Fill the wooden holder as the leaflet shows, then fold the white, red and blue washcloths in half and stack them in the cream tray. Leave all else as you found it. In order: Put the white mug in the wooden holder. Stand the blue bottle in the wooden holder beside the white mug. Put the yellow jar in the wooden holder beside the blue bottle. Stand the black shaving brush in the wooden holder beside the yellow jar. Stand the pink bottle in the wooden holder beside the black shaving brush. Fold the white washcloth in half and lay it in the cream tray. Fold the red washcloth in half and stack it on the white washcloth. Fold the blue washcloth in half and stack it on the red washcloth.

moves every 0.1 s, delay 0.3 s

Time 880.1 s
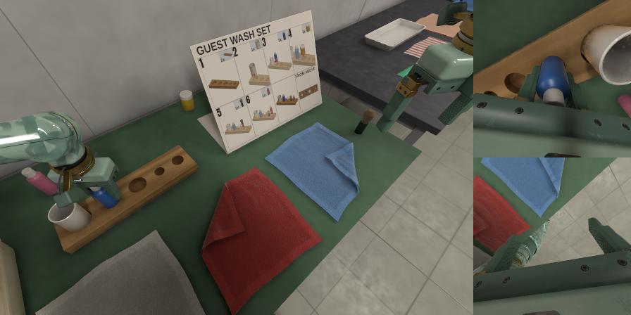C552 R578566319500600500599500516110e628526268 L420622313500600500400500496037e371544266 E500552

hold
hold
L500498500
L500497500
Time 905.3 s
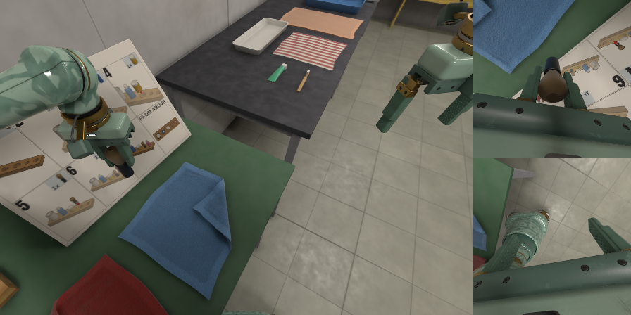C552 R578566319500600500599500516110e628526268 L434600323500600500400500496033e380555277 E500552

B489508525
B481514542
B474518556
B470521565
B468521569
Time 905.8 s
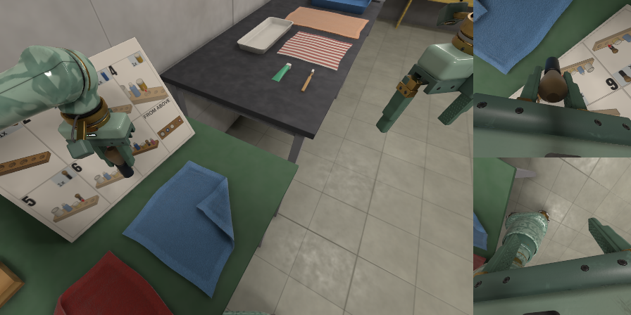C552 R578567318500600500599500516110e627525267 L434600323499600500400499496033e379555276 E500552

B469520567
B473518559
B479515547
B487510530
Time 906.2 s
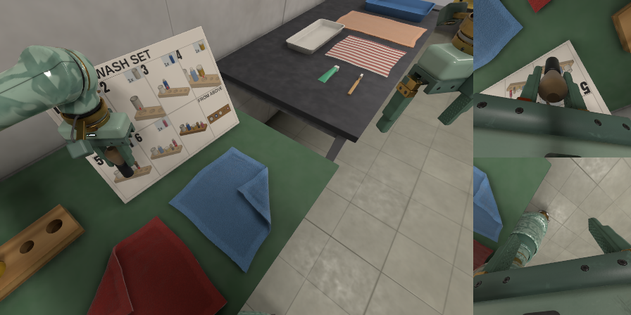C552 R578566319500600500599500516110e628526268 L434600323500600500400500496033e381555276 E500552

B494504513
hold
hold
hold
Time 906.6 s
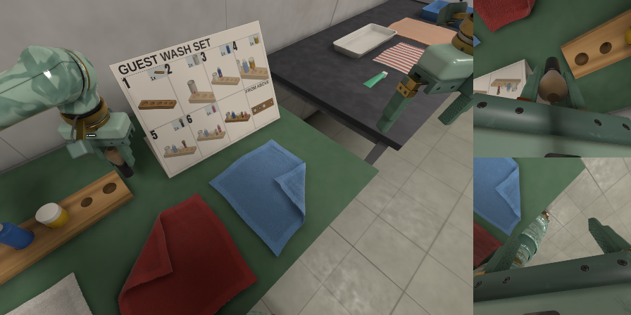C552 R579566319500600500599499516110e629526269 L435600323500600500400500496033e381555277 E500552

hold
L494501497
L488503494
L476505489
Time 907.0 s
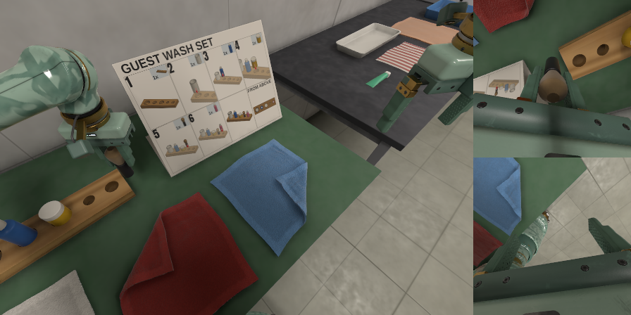C552 R578566319500600500599500516110e628526268 L434600323500600500400500496033e380555277 E500552

L465508485
L456510482
L453511480
L458510482
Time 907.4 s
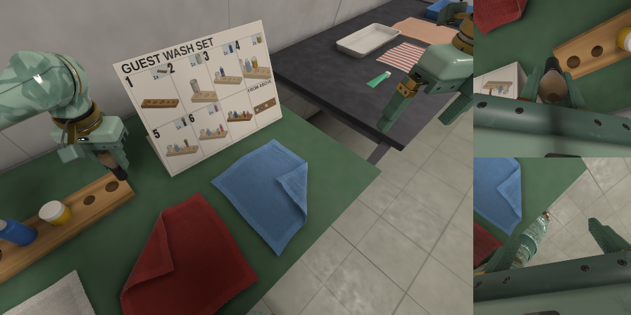C552 R578566319500600500599500516110e628526268 L429601321500600500400500496033e377555272 E500552

L467508486
L480504492
L490502496
hold
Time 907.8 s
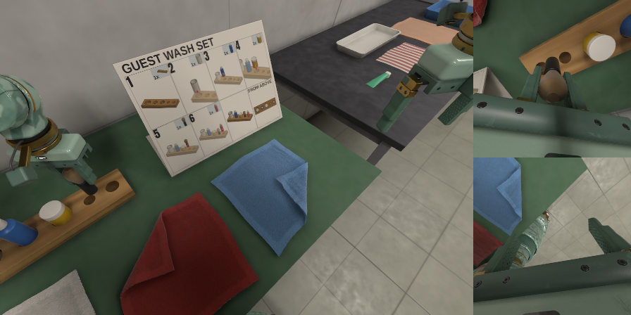C552 R578566319500600500599500516110e628526268 L411606314500600500400500496033e368552256 E500552

L499500499
hold
hold
hold
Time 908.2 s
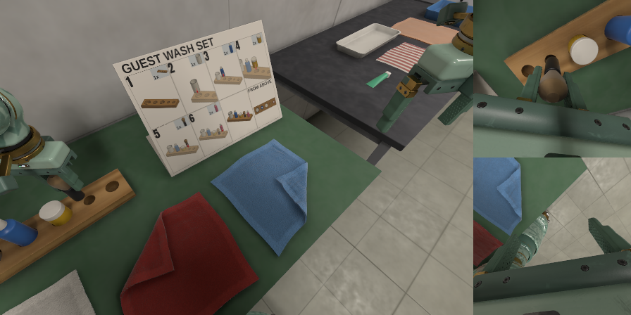C552 R578566319500600500599500516110e628526268 L405607311500600500400500496033e366550251 E500552

hold
L501499499
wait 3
L500498502
L500496504
L500494506
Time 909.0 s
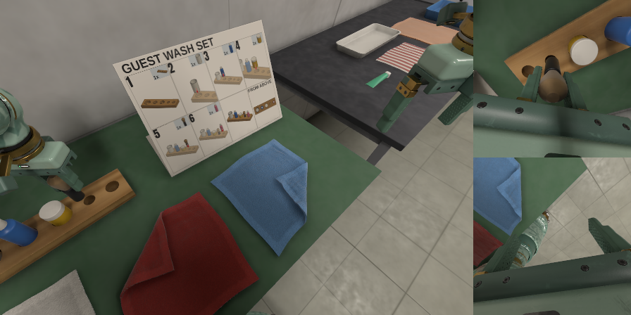C552 R578566319500600500599500516110e628526268 L406607311500600500400500496033e366550251 E500552

L500493506
L500494505
L500496503
hold
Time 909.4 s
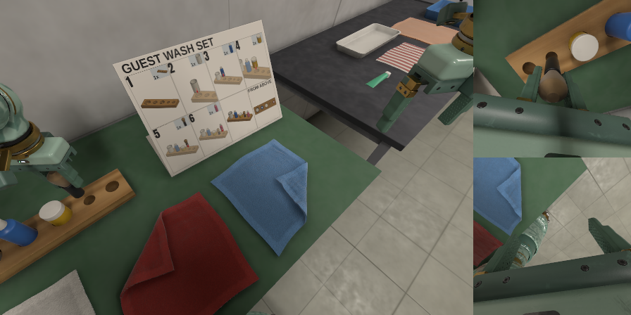C552 R578566319500600500599500516110e628526268 L406605313500600500400500496033e366550252 E500552

hold
hold
L500502499
L500507499
L500513499
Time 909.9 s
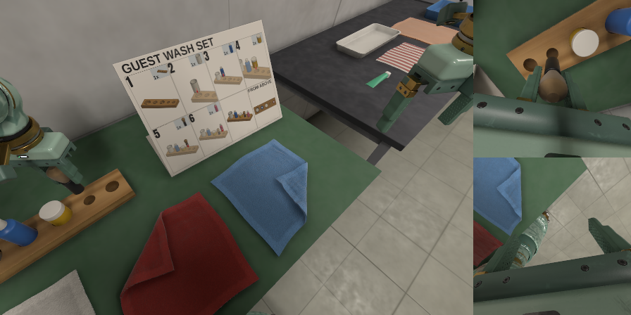C552 R578566319500600500599500516110e628526268 L406604314500600500400500496033e367550253 E500552

L500518498
L501521498
L501520499
L500518500
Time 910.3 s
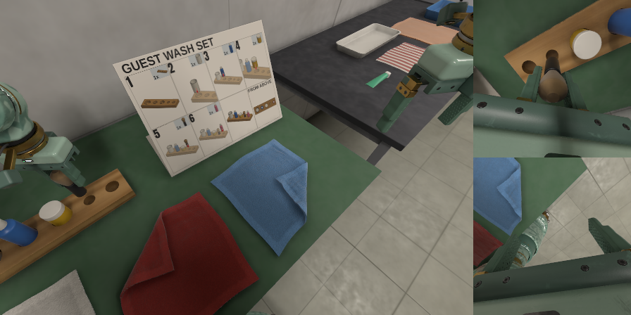C552 R578566319500600500599500516110e628526268 L406608314500600500400500496033e367551253 E500552

L500516499
L500514499
L500512499
L500508500
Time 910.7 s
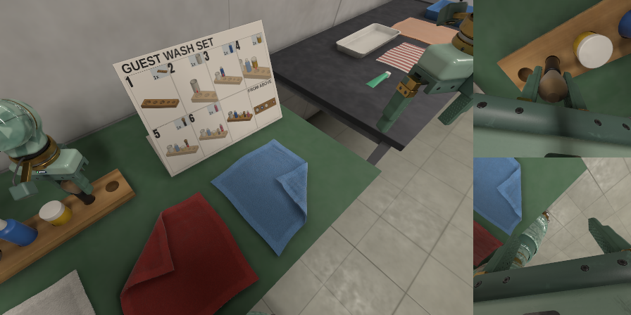C552 R578566319500600500599500516110e628526268 L406616314500600500400500496033e368554253 E500552

L500505500
hold
hold
hold
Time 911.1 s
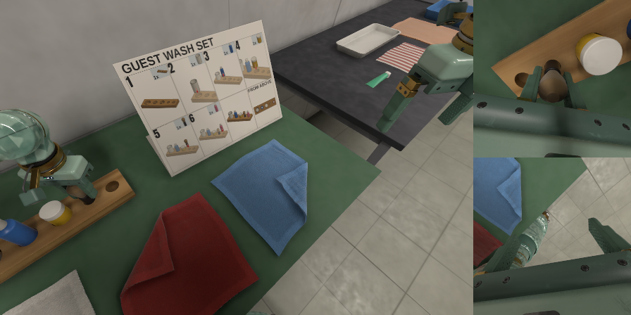C552 R578566319500600500599500516110e628526268 L406621314500600500400500496033e368556253 E500552

L500502499500500500515
hold
hold
L500500500
L500499500
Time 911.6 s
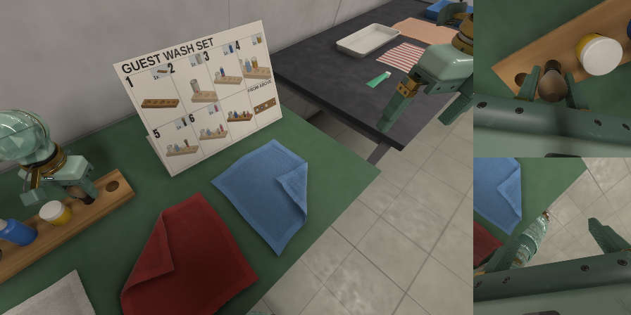C552 R578566319500600500599500516110e628526268 L406621314499600500400499496048e368556253 E500552

L500497500
L500491500
L500483499
L499473499
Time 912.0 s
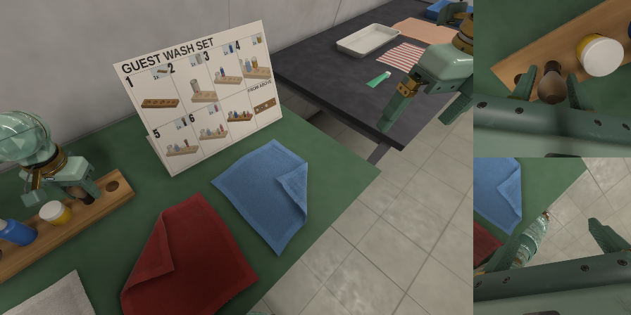C552 R578566319500600500599500516110e628526268 L406621314499600500400499496048e368556253 E500552

L498464500
L493461499500500500521
L485463497
L473470494
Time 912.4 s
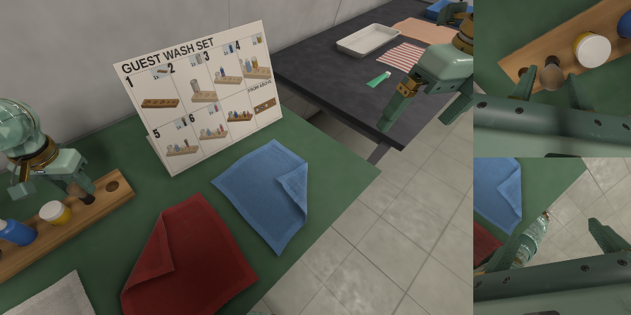C552 R578566319500600500599500516110e628526268 L405613314499600500400499496048e367553253 E500552

L460478492
L451484491
L446488490
L444491490
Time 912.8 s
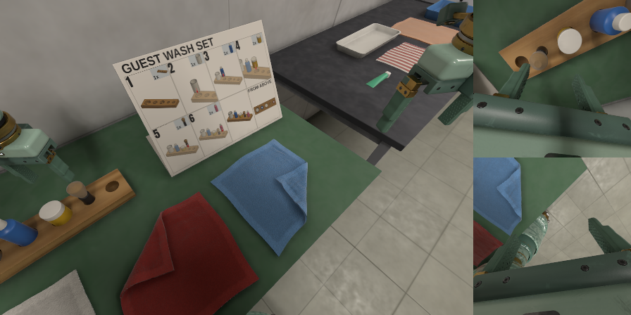C552 R578566319500600500599500516110e628526268 L397599312500600501400500496069e365547249 E500552

L443495489
L444498489
L444501489500500500500
L444505489
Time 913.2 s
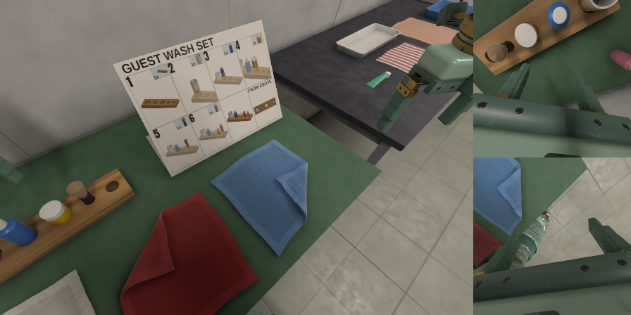C552 R578566319500600500599500516110e628526268 L375594308500600500400500496069e363539238 E500552

L444510489
L446513490
L448515491
L454515491
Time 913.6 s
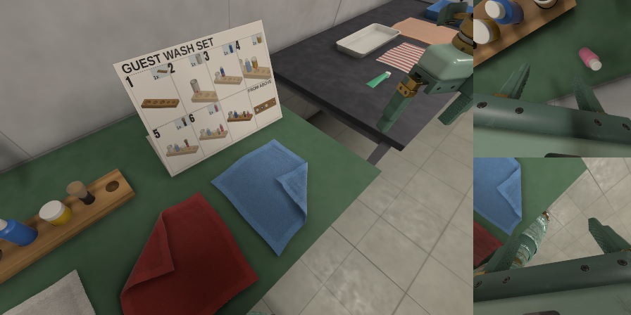C552 R578566319500600500599500516110e628526268 L352595303501600500400501496069e362536232 E500552

L464513493
L477508496
L489504498
L496502500
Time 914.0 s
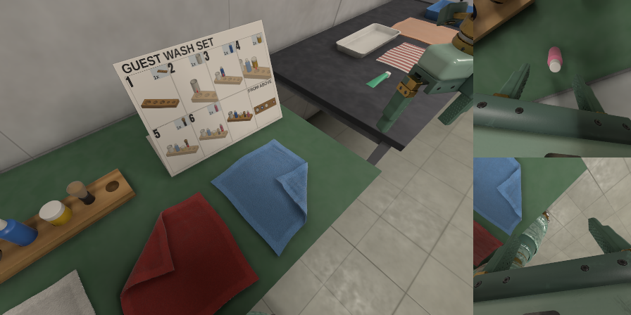C552 R578566319500600500599500516110e628526268 L331601299501600500400501496069e362538234 E500552

L499501500
hold
hold
L505503502
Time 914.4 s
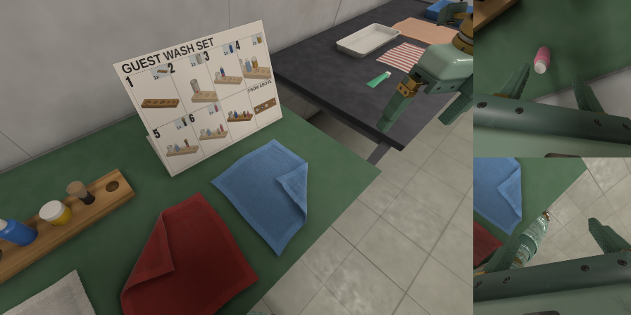C552 R578566319500600500599500516110e628526268 L327603299500600500400501496069e362539237 E500552

L509507504
L512516505
L512525505
L508533503
L503536501
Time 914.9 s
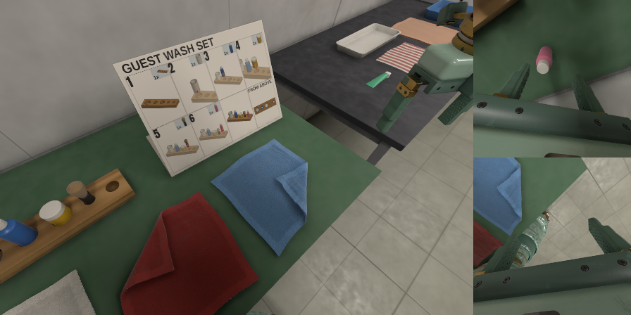C552 R578566319500600500599500516110e628526268 L328604300500600500400500496069e362540237 E500552

L500533500
L500526499500500500460
L500516499500500500460
L500508500500500500462
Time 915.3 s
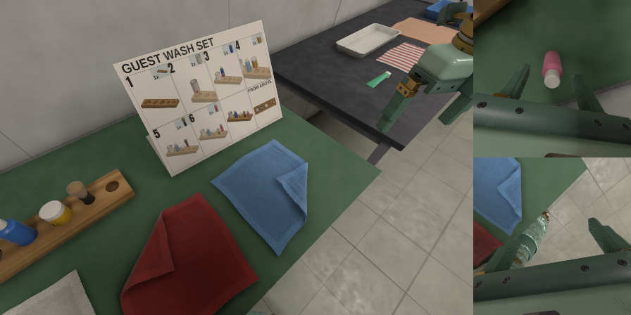C552 R578566319500600500599500516110e628526268 L332617301500600500400500496069e363543239 E500552

hold
L501503500
L501503500500500500500
hold
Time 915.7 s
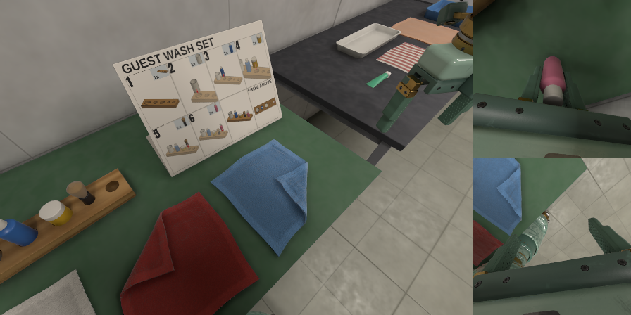C552 R578566319500600500599500516110e628526268 L331625301500600500400500496031e363546241 E500552

hold
L500498500
L501492500
L505479501
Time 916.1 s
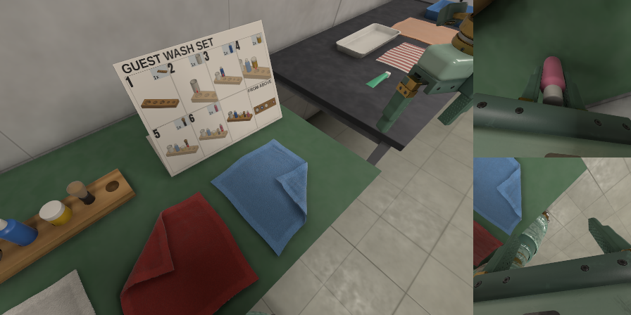C552 R578566319500600500599500516110e628526268 L331625301500600500400500496030e363546241 E500552

L511468502
L520461505
L528459507
L536459509
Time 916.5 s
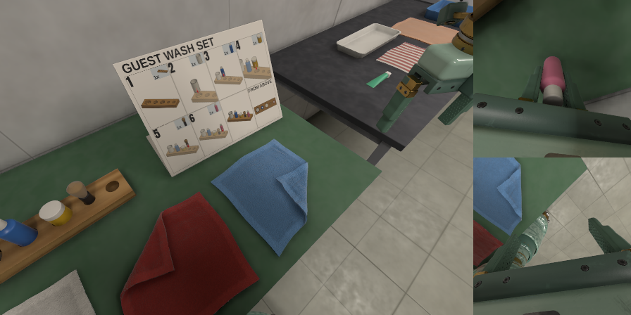C552 R578566319500600500599500516110e628526268 L333619302500600500400500496030e363545240 E500552

L540459511
L543460512
L543461511
L545466511
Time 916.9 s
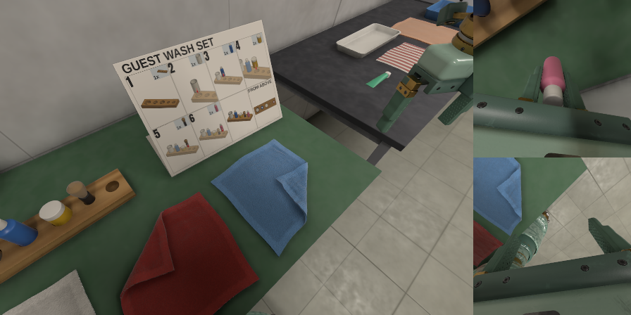C552 R578566319500600500599500516110e628526268 L345603305499600500400499496030e362539235 E500552

L547472512
L551481514
L554489515e504511525
L556495515e506510528
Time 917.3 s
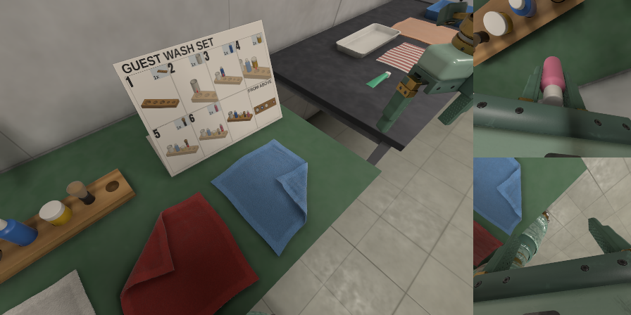C552 R578566319500600500599500516110e628526268 L363588310499600500400499496030e362538237 E500552

L557497514
L557499514
L556500514
L552504514
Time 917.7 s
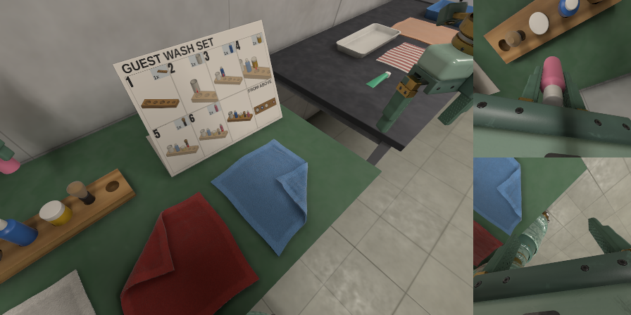C552 R578566319500600500599500516110e628526268 L385584316499600500400499496030e364543246 E500552

L547509512
L536521509
L524532505
L512541502
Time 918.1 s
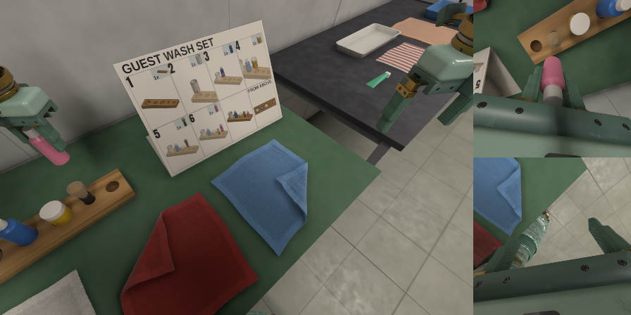C552 R578567319500600500599500516110e628526268 L408585322500600500400500496030e369547261 E500552

L504543500
L500535500
L499523499
L500510499
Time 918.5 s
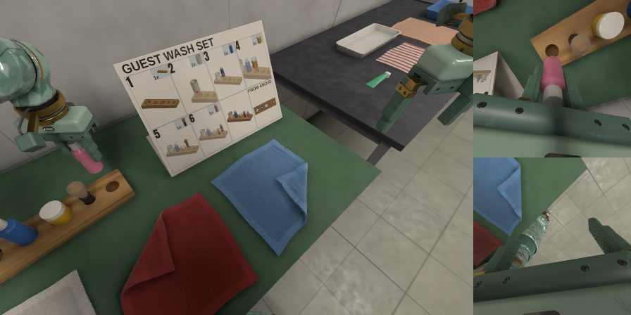C552 R578567319500600500599500516110e628526268 L417599324500600499400500496030e374554267 E500552

L500503499
hold
hold
L500502499
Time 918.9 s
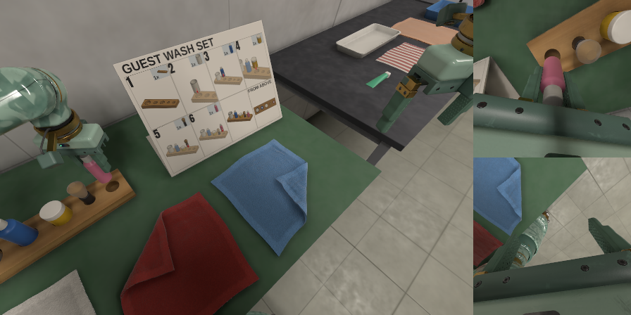C552 R578567319500600500599500516110e628526268 L417608324500600500400500496030e374559266 E500552

L500506499
L500513498
L500517498
L501518498
L501517499
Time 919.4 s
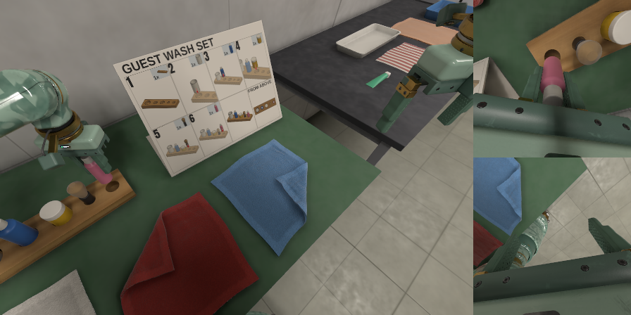C552 R578567319500600500599500516110e628526268 L417609324500600500400500496030e374559266 E500552

L500515500
L500514500
L500511499
L500508499
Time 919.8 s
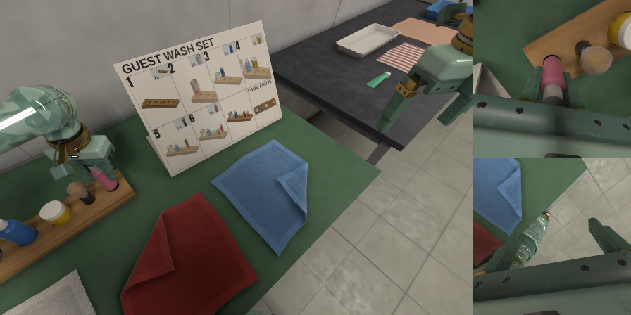C552 R578567319500600500599500516110e628526268 L417617323500600500400500496030e375563265 E500552

hold
L500501500
hold
hold
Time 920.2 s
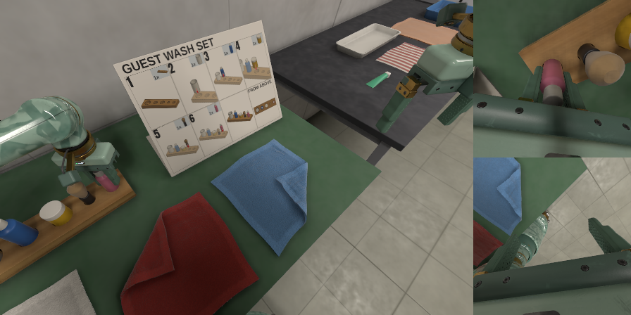C552 R578567319500600500599500516110e628526268 L417622324500600500400500496030e376565264 E500552

R497504499500496500460 L500500499500500500515
R492510497500491500460
R485519495500483500460 L500499500
R480527493500476500480 L500496500
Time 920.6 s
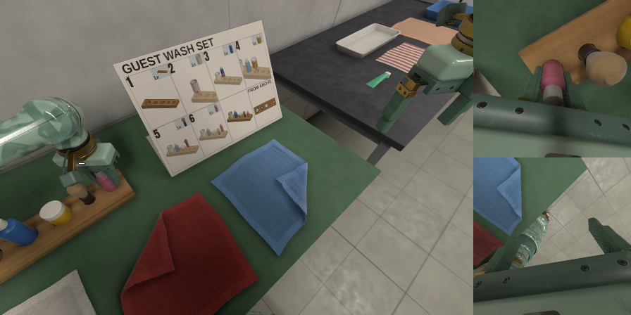C552 R578567319500600500599500516110e628526268 L417622324500600500400500496031e376565264 E500552

R475535492500470500500 L500488500
R471539491500466500500 L500478499
R469540491500464501500 L500467500
R469541491500464501500 L502460499500501500515
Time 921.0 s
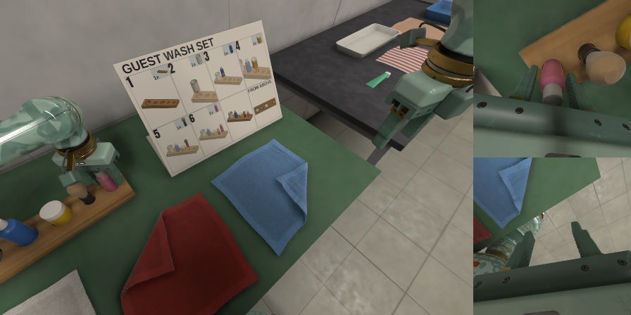C552 R572576317500600500591500542060e627528270 L417621324500600500400500496045e376565264 E500552

R469541490500464501500 L509460498500505500500
R469541490501465501500 L518464496500511500500
R470540491501466501500 L532472493500518500500e509496518
R473537491500467500500 L543479491500524500500e515501524
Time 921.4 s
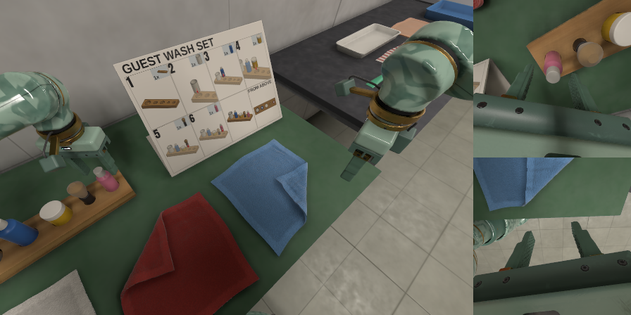C552 R559593313500600500558500581060e623534277 L417607323500600500400500497060e374559266 E500552

R478529493500473500500 L552485489499528500500e521502529
R484521495500481501500 L555488489499530500500e526501532
R491512497500490501500 L557492488500531499500e530503533
R497505498500496500500 L557496487500531499500e534506532
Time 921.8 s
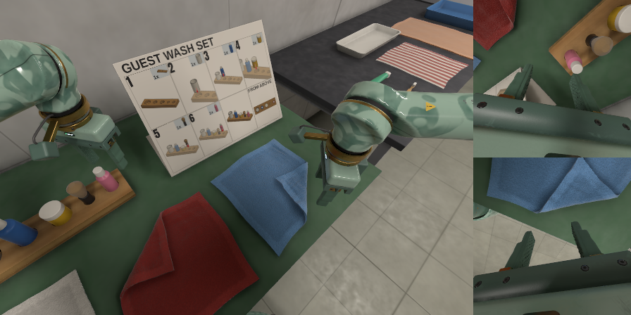C552 R547609309501600500513500599060e615540286 L432596320500600501403500525060e378556272 E500552

R499501500 L556501487500531500500e538509530
L554505488500531500500e542513527
L552514489500531499500e543521521
L550522489500530499500e544528514
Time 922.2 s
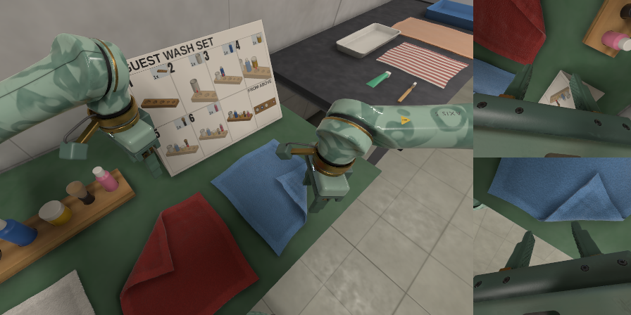C552 R544613308500600500499500600060e611543289 L455594316500600500424500565060e390557286 E500552

L548528490500530499500
L546530490500530499500e541529503
L540529491500527499500
L533525493501522499500
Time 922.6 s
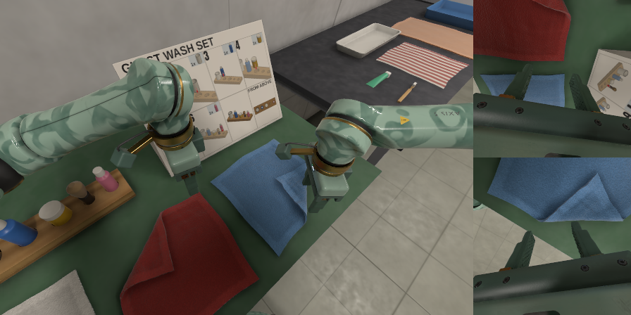C552 R544614308500600500500500600060e611543289 L477600311500600500459500591060e408565295 E500552

L522517495501515499500
L512510497500509500500
L505504499
hold
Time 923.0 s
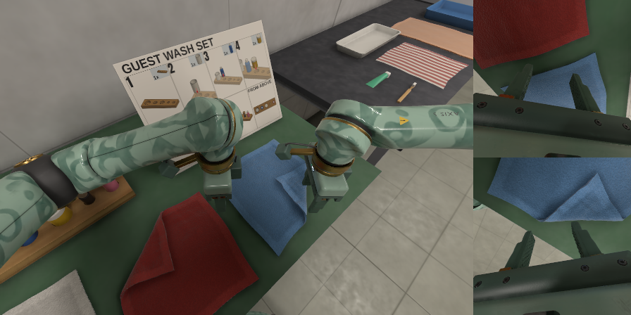C552 R544614308500600500500500600060e611543289 L493612308500600500494500600060e423576295 E500552

hold
hold
hold
hold
B498503505
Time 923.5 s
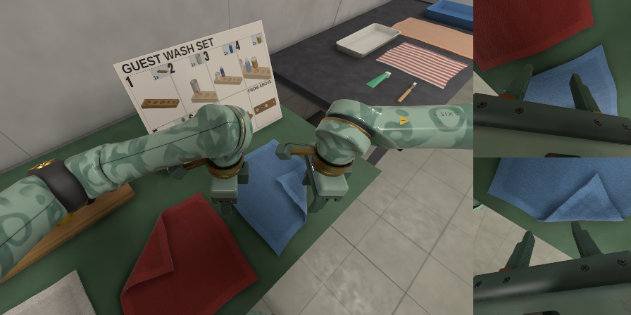C552 R544614308500600500500500600060e611543289 L495614308500600499499501600060e427579295 E500552

B494509513
B488515523
R498498498501499500500 B483521532
B479527541
R499499499500500500500 B475532549
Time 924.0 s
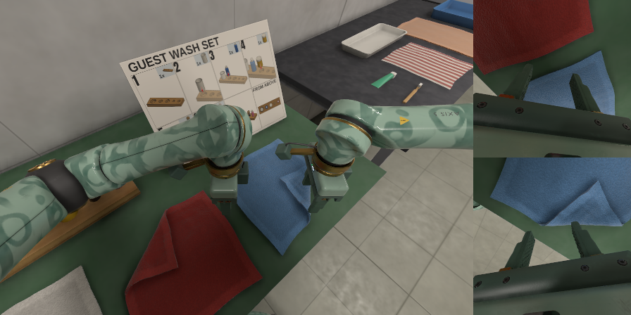C552 R543614308500600500500500600060e612543289 L494614308499600499499501600060e428579295 E500552

B471536556
B468539561
R500499498 B466542565
B464544569
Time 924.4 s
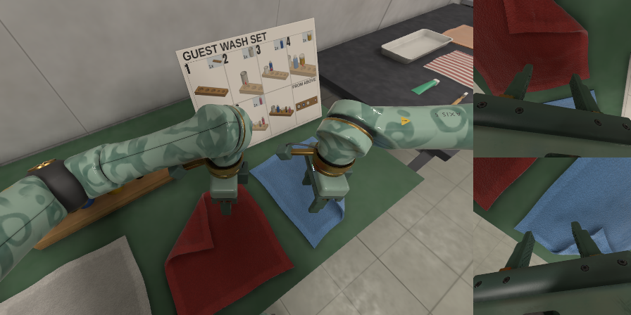C552 R543614308500600500499500600060e615543288 L494614308500600499499501600060e430579297 E500552

B463545570
B463545570
B464544569
B466542566
